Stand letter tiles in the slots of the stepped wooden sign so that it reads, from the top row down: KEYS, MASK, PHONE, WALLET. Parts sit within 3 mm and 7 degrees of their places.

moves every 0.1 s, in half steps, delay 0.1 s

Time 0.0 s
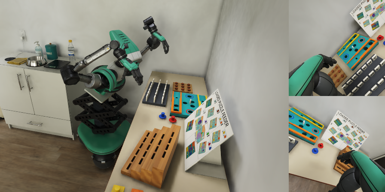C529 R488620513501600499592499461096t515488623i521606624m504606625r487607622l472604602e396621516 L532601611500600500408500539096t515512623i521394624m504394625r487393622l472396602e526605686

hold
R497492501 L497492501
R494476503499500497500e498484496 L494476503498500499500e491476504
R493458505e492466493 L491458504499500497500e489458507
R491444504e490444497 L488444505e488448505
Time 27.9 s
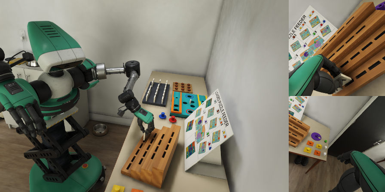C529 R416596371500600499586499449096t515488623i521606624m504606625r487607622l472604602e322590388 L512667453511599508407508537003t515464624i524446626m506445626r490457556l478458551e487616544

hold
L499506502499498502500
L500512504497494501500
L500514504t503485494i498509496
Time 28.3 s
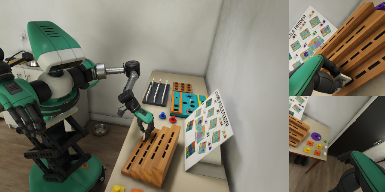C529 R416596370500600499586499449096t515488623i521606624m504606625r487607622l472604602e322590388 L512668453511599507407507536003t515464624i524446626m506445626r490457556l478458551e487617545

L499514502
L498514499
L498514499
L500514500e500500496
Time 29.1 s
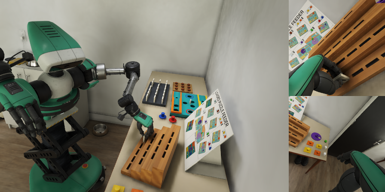C529 R416596370500600499586499449096t515488623i521606624m504606625r487607622l472604602e322590388 L512673454511599507406508534003t515464624i524446626m506446626r490457556l478458551e488618544

hold
L499502502t502492498i499504499m500504498
L497500501t500501500i500500501m500501500
Li500499500m500499500
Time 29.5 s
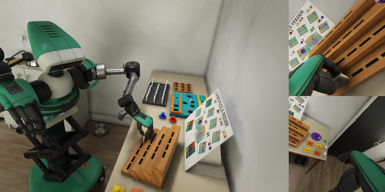C529 R416596370500600499586499449096t515488623i521606624m504606625r487607622l472604602e322590388 L512673454511599507406508534005t515465624i525446626m507445626r490457556l478458551e488618544

Lt500501500i500498500m500498500
Lt500501500i500497500m500497500
Lt500502500i500497500m500497500
Lt500503500i500498499
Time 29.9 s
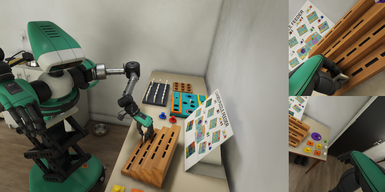C529 R416596370500600499586499449096t515488623i521606624m504606625r487607622l472604602e322591388 L512673454511599507406508534009t515467624i525443626m506443626r490457556l478458551e488618544

L499490502t500501500m500498500
L500470500t500499500
L503452511t500502500i500494500m500494500r500501502l500501502
L508444530i499494500r500502506l500501503
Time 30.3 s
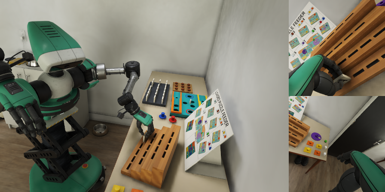C529 R416596370500600499586499449096t515488623i521606624m504606625r487607622l472604602e322590388 L512668454511599507406508534013t515468624i525441625m506439626r490457556l478459552e487616545

L514452559r500501504l501503504
L523470587r500501506l501501505
L528486604500498500500r500501505e472504597
L529492609r500502503l500500503e462506601
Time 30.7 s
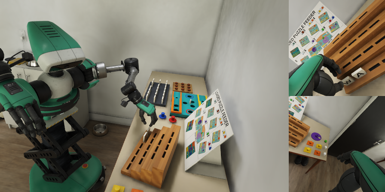C529 R416596370500600499586499449096t515488623i521606624m504606625r487607622l472604602e322591388 L516661471511599507406508534020t515470624i524436625m506435626r490459564l479461557e483615562

L527492608500498500500r500500502e455512597
L526494610r500500501l500500502e448518594
L527490608502496501500
L529494609
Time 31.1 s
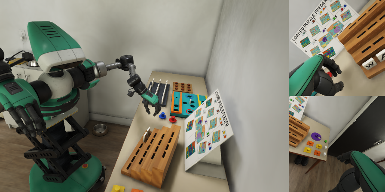C529 R416596370500600499586499449096t515488623i521606624m504606625r487607622l472604602e322591388 L522659494511599507406508532020t515470624i524436625m506435626r490460566l478461560e473619582

L529494609502496501500
L529494609500496500500
L527494608500496500500
L527496608500496500500
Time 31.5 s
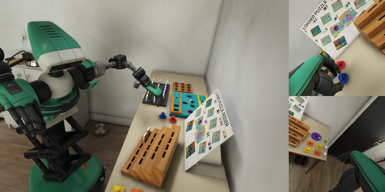C529 R416596370500600499586499449096t515488623i521606624m504606625r487607622l472604602e322591388 L528658518511599507405508530020t515470624i524436625m506435626r490460566l478461560e459623596

L529494609500496500500
L529494609500496500500
L529496609500496500500e453516526
L529496609502494501500e460518521
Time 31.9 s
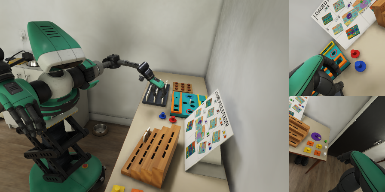C529 R416596370500600499586499449096t515488623i521606624m504606625r487607622l472604602e322591388 L534657541510599507404508527020t515470624i524436625m506435626r490460566l478461560e447627603

L529496609e463516516
L529496609500496500500e470510512
L528496611500496500500e475510511
L528496611500496500500e483508506
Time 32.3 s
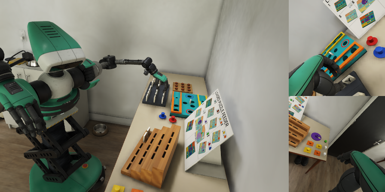C529 R416596371500600499586499449096t515488623i521606624m504606625r487607622l472604602e322591388 L540657565509599508403507524020t515470624i524436625m506435626r490460566l478461560e440629606

L529498609500494500500e489506503
L529498609
L529498609501496498500
L529498609503496499500
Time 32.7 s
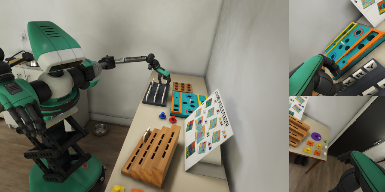C529 R416596370500600499586499449096t515488623i521606624m504606625r487607622l472604602e322591388 L546656588509599507403507521020t515470624i524436625m506435626r490460566l478461560e439630606

L529496609
L529496609501498498500
L528498611501496498500
L528498611
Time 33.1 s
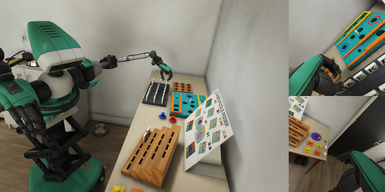C529 R416596370500600499586499449096t515488623i521606624m504606625r487607622l472604602e322591388 L553656612509599508402507520020t515470624i524436625m506435626r490460566l478461560e444627604

L527504606
L523518592
L518536568503498499500
L510548538
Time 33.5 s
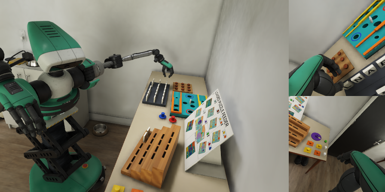C529 R416596371500600499586499449096t515488623i521606624m504606625r487607622l472604602e322591388 L557660631509599507402507519020t515470624i524436625m506435626r490460566l478461560e456624598

L504544514
L500524504
hold
L500500500
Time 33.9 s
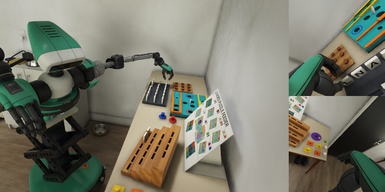C529 R416596371500600499586499449096t515488623i521606624m504606625r487607622l472604602e322591388 L558666633509599508402507519020t515470624i524436625m506435626r490460566l478461560e457624598

hold
L501506498
L501520494
L501530494t500495500i500505500m500506499
L501534498499500502500
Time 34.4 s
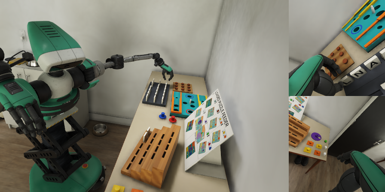C529 R416596370500600499586499449096t515488623i521606624m504606625r487607622l472604602e322590388 L558669632509599509402507519019t515470624i524436625m506436626r490460566l478461560e456625598

L500528500t500495500i500505500m500506500
L500518500500500500500t500496500i500505500m500505500
Lt500496500i500505500m500505500
Lt500496500i500506500m500505500
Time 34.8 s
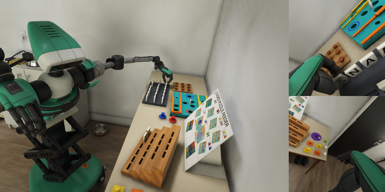C529 R416596370500600499586499449096t515488623i521606624m504606625r487607622l472604602e322590388 L558674632508599508402507519006t515464625i524443626m507443625r490460566l478461560e457625598

L500500500t500498499i500501499m500501499
Lt501492497i499503498m499503498r500500499l501500499
Lt501486495i498505498m499505497r500500497l501500497
Lt502485495i498507498m499506497
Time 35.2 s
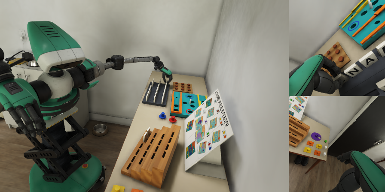C529 R416596370500600499586499449096t515488623i521606624m504606625r487607622l472604602e322591388 L558674632508599508402507519004t515464624i524444625m506444625r490460565l479461559e457625598

Lr500500497l501500497
Li499507497m500507497r500500497l501500498
Lt501486495l500500498
L500488500r500500497l500500498
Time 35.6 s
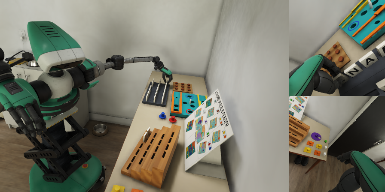C529 R416596370500600499586499449096t515488623i521606624m504606625r487607622l472604602e322590388 L558674632508599508402507519003t515463624i524445625m506445625r490460561l479461556e457625598

L500468500
L499438497r500499497l500499498
L497410494
L494404478
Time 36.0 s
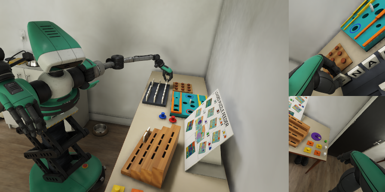C529 R416596371500600499586499449096t515488623i521606624m504606625r487607622l472604602e322590388 L558665632509599508402507519003t515463624i524445625m506445625r490459558l479460553e456624598

L488424454r499499499l500499498
L479452428500502500500e459518527
Re500504500 L474476406e452528527
L472490393r500499499l500499499e454524524
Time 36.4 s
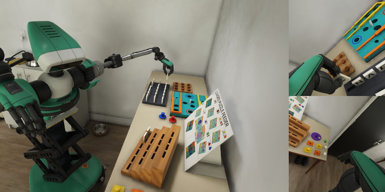C529 R416596370500600499586500449096t515488623i521606624m504606625r487607622l472604602e322591388 L555651620509599509402507519003t515463624i524445625m506445625r490458557l478459551e449627602

L471492386499502502500e461514519
L468498387499504502500e471512513
L468498387e479510509
L470498388497504501500e485506505
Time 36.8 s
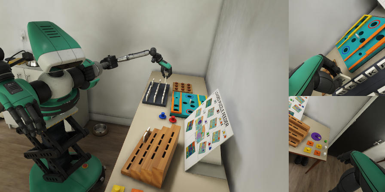C529 R416596371500600499586500449096t515488623i521606624m504606625r487607622l472604602e322591388 L549649597509599509402507520003t515463624i524445625m506445625r490458556l478458551e441629606

L470498388499504502500e494500503
L468498387499506502500e502498501
L468498387e508496498
L469498390499504502500e514494496
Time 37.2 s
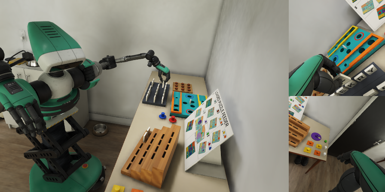C529 R416596371500600499586499449096t515488623i521606624m504606625r487607622l472604602e322591388 L542649573510599509403507523003t515463624i524445625m506445625r490458556l478458551e441629606

L469498390499504502500e520492493
L469498390499506502500e527490490
L469500390e533488487
L469500390499504502500e540484484
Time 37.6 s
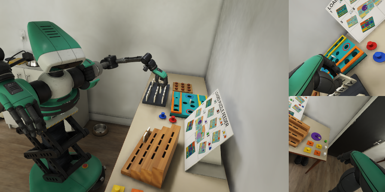C529 R416596371500600499586499449096t515488623i521606624m504606625r487607622l472604602e322591388 L536648550510599509404507526003t515463624i524445625m506445625r490458556l478458551e447627603

L471500391500504500500e546482476
L471500391500506500500
L469500390
L469500390497504501500
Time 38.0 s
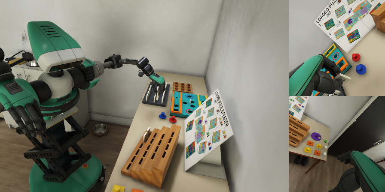C529 R416596371500600499586499449096t515488623i521606624m504606625r487607622l472604602e322591388 L530649526510599509404507529003t515463624i524445625m506445625r490458556l478458551e457623597

L471500391500504500500
L470502392500504500500e563472444
L468502391500504500500e559468435
L468502391500504500500e558468425
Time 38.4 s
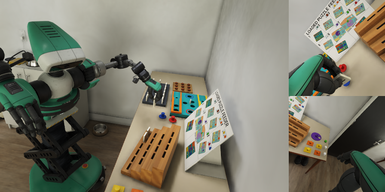C529 R416596370500600499586499449096t515488623i521606624m504606625r487607622l472604602e322590388 L523649503510599508405507531003t515463624i524445625m506445625r490458556l478458551e470617585

L469504390500504500500
L471504391498504499500
L471504391498504499500
L470504392e537480404
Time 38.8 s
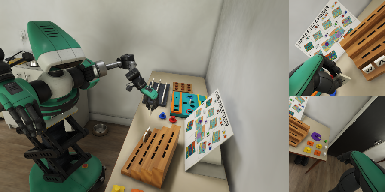C529 R416596370500600499586500449096t515488623i521606624m504606625r487607622l472604602e322590388 L517650479510599508406507534003t515463624i524445625m506445625r490458556l478458551e481613566

L470504392500502500500e530478397
L470504392e522480395
L470508392498502499500e515488395
L474522406498502499500
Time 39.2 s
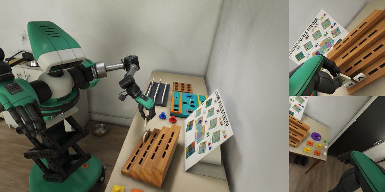C529 R416596370500600499586499449096t515488623i521606624m504606625r487607622l472604602e322591388 L511651456510599508407507535003t515463624i524445625m506445625r490458556l478458551e486609544

L479548428
L487566455
L495568481
L499552495
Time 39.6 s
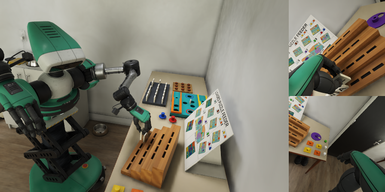C529 R416596370500600499586499449096t515488623i521606624m504606625r487607622l472604602e322591388 L507662442510599508407507536003t515463624i524445625m506445625r490458556l478458551e487613532

L498526499e500504500
L499506502
hold
hold
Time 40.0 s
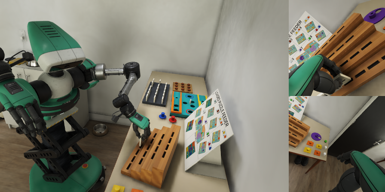C529 R416596370500600499586499449096t515488623i521606624m504606625r487607622l472604602e322590388 L507667442511599507407507536003t515463624i524445625m506445625r490458556l478458551e487614532

hold
L503506499501502498500
L503512499t502486496m499508496r500499500
L503514499
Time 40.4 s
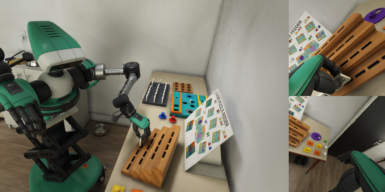C529 R416596370500600499586499449096t515488623i521606624m504606625r487607622l472604602e322590388 L507668442511599508407508536003t515463624i524445625m506445625r490458556l478458551e487615532

L502512501
L500514500
L500514500
L500518500
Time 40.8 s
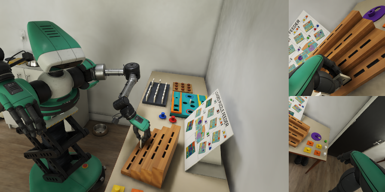C529 R416596371500600499586499449096t515488623i521606624m504606625r487607622l472604602e322590388 L507670442512599508407508536003t515463625i524445625m506445625r490457556l478458551e487616532

L500524500
L500524500
Lt502485495m500506498
hold
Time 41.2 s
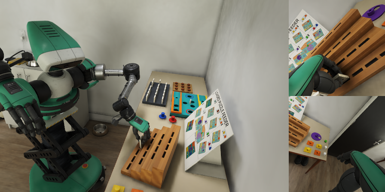C529 R416596370500600499586500449096t515488623i521606624m504606625r487607622l472604602e322591388 L507673442512599508407508536003t515464625i524445625m506446624r490457556l478458551e488617532

hold
L499498502
L502492501
L502484501
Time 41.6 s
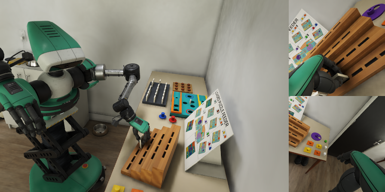C529 R416596370500600499586499449096t515488623i521606624m504606625r487607622l472604602e322590388 L507673442512599508407508536002t516463625i524445625m506446625r490457556l478458551e488617532

L500478500
L497478501
L500482500
L500490500
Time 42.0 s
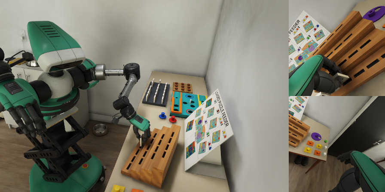C529 R416596370500600499586499449096t515488623i521606624m504606625r487607622l472604602e322590388 L507669442511599508407508536003t516463625i524445625m506445625r490457556l478458551e487615532

hold
hold
hold
L501506498505504507500
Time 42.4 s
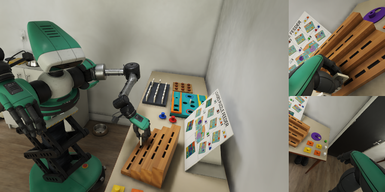C529 R416596370500600499586499449096t515488623i521606624m504606625r487607622l472604602e322590388 L507668442511599508407508536003t516463625i524445625m506445625r490457556l478458551e487615532

L502514497511506513500
L501516498508504509500
L500512500
L499512502
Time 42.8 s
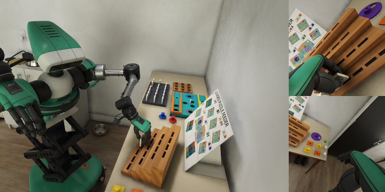C529 R416596370500600499586499449096t515488623i521606624m504606625r487607622l472604602e322590388 L507671441505599513408500539003t516463625i524445625m506445625r490457556l478458551e487616531

L499512502t500486494i499506498
L500512500e500498500
L502510501
L500506500
